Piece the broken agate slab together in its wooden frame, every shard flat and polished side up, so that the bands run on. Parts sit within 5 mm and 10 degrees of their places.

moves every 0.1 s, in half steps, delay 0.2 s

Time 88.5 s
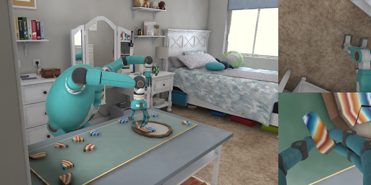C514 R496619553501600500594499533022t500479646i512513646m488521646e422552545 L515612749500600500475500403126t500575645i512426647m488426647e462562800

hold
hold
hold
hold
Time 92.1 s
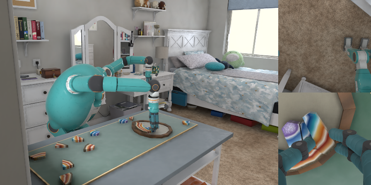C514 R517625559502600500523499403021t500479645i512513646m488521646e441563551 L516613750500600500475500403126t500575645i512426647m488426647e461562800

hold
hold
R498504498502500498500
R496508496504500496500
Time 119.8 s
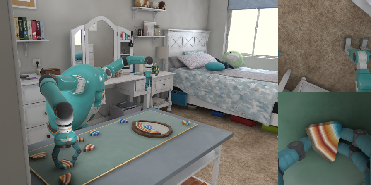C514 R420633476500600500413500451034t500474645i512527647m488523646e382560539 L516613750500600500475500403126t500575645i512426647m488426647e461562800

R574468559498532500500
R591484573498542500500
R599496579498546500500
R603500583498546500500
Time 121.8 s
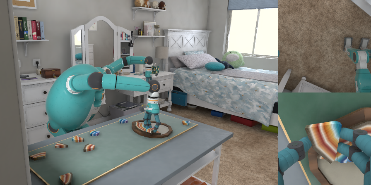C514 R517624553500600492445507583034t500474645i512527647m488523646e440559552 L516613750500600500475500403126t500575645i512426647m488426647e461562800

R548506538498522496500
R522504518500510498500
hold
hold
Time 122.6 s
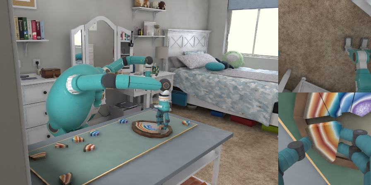C514 R531625564500600491465509593034t500474645i512527647m488523646e456562565 L516613750500600500475500403126t500575645i512426647m488426647e461562800

R500518500
R500520500
R500518500
R500510498
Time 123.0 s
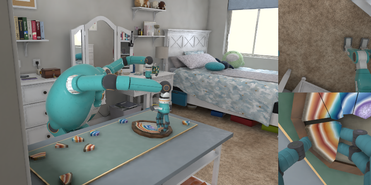C514 R531628564499600490465509593034t500474645i512527647m488523646e457563566 L516613750500600500475500403126t500575645i512426647m488426647e461562800

R498504496
R498500494
R496498494
R498498494
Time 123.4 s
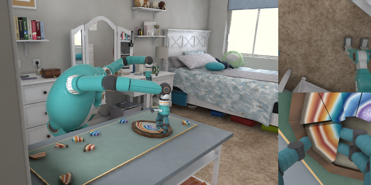C514 R531631563499600490465509593034t500474645i512527647m488523646e457565565 L516613750500600500475500403126t500575645i512426647m488426647e461562800

R498498496
R498500496
hold
hold
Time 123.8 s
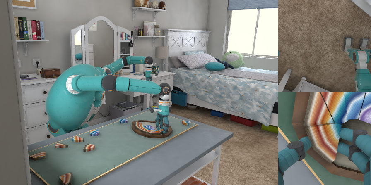C514 R530630562499600490465509593034t500474645i512527647m488523646e457564565 L516613750500600500475500403126t500575645i512426647m488426647e461562800

hold
Rt500506499i500495499m500496499
Rt500501500i500499500m500499500
Rt500499500i500502500m500502500
Rt500497500i500503500m500503500
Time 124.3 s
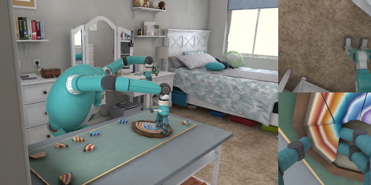C514 R530631562499600490465509593035t500474646i512527647m488524647e456564564 L516613750500600500475500403126t500575645i512426647m488426647e461562800

Rt500496500i500504500m500504500
hold
Ri500501500m500504500
Ri500499500
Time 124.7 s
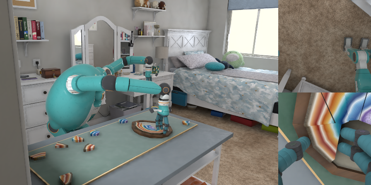C514 R530630562499600490465509593042t500470646i512530647m488527647e456564564 L516613750500600500475500403126t500575645i512426647m488426647e461562800

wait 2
R500494500
R500486500
R500478500
R500470500
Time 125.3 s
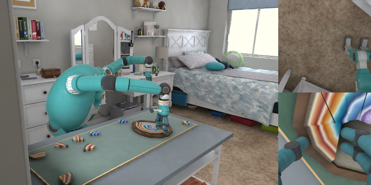C514 R530630562499600490465509593044t500469646i512530647m488530647e456564564 L516613750500600500475500403126t500575645i512426647m488426647e461562800

R500472500
R500484500
hold
hold
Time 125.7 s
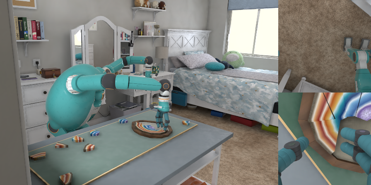C514 R530624562499600490465509593044t500469646i512530647m488530647e456562565 L516613750500600500475500403126t500575645i512426647m488426647e461562800

hold
B502503499
B506507497
B510513494
B513518492
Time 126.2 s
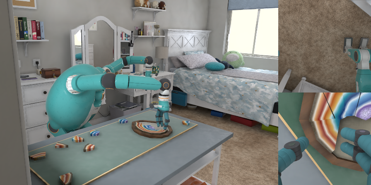C514 R531624562499600490465509593044t500469646i512530647m488530647e456562565 L517612750500600500474500403126t500575645i512426647m488426647e462562800

B516523491
B519527489
B522530487
B524532486
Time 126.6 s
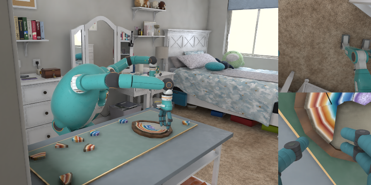C514 R536624565499600490467509594044t500469646i512530647m488530647e461562569 L527612753500600500472500404126t500575645i512426647m488426647e471562804

B526534485
B527536484
B527537484
B527537484
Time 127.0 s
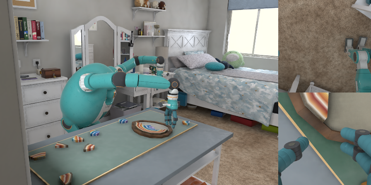C514 R545624570498600490471509595044t500469646i512530647m488530647e469562577 L544612758500600500468500405126t500575645i512426647m488426647e490562811

B526536485
B525534485
B523532486
B521529488
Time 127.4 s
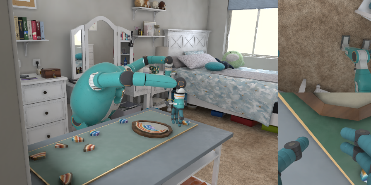C514 R555624575498600490476509597044t500469646i512530647m488530647e480562585 L563613763500600500464500407126t500575645i512426647m488426647e511562818

B519525490
B516521491
B512516493
B508511495
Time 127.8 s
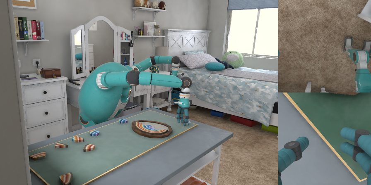C514 R563624578497599490479509597044t500469646i512530647m488530647e489562592 L577613766500600500460499408126t500575645i512426647m488426647e529562823

B504506497
hold
hold
hold
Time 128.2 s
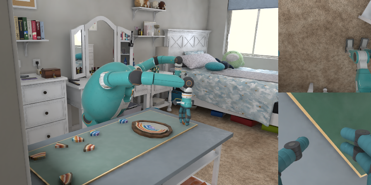C514 R565624579497599490481509598044t500469646i512530647m488530647e492562594 L582613767500600500459499409126t500575645i512426647m488426647e536562825

hold
hold
R488480494500496500500t500493500i500507500m500507500
R470464486500492500500
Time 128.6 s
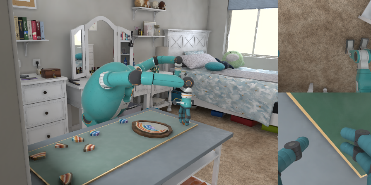C514 R565624579497600490481509598044t500469646i512530647m488530647e492562594 L582613767500600500459500409126t500575645i512426647m488426647e536562825

R438468470502482500500
R408484453504474502500
R390494443504470502500
R386500441504468502500
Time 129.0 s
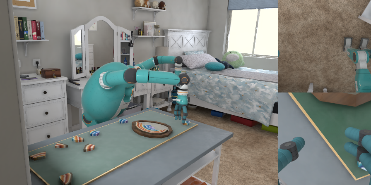C514 R556619575498600491471508595057t500463646i512536647m488536647e485558590 L582613767500600500459499409126t500575645i512426647m488426647e536562825

R386500441504466504500
R386500443504468504500
R386500443502468502500
R386500443502468502500
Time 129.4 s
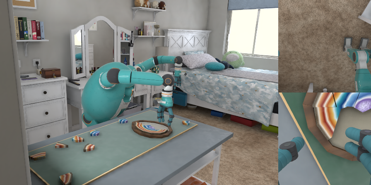C514 R531618562498600493449505586057t500462646i512537647m488537647e461557579 L582613767500600500459499409126t500575645i512426647m488426647e536562825

R388500443504468502500
R388502443504468502500
R386500441502466502500
R386500443502466502500
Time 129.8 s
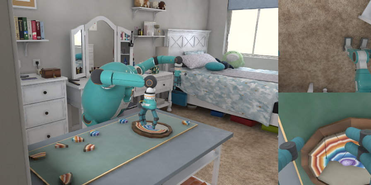C514 R507618550499600495430503572058t500462646i512537647m488537647e439558577 L582613767500600500459500409126t500575645i512426647m488426647e536562825

R386500443502468502500
R386500443504468500500
R388500443504466500500
R386500441502466502500e450510516
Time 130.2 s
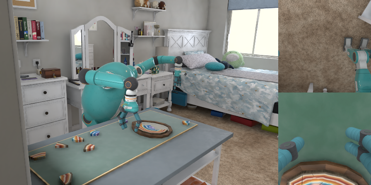C514 R483618538499600496415501553058t500462646i512537647m488537647e421558579 L582613767500600500459500409126t500575645i512426647m488426647e536562825

R388500443502466502500
R388500443502466500500
R386502443502468500500
R394500447502470500500
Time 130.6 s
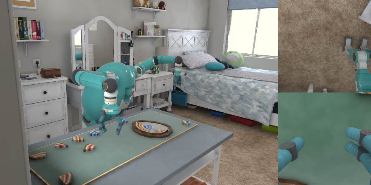C514 R459618525500600499405500530058t500462646i512537647m488537647e410560583 L582613767500600500459500409126t500575645i512426647m488426647e536562825

R420500459500476500500
R448500474500482500500
R474500486
hold
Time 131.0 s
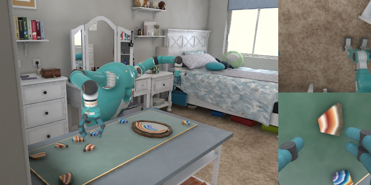C514 R439618515501600500401501512058t500462646i512537647m488537647e407560584 L582613767500600500459500409126t500575645i512426647m488426647e536562825

R500500500
R500500500
R500502500
R502516500
R502534500
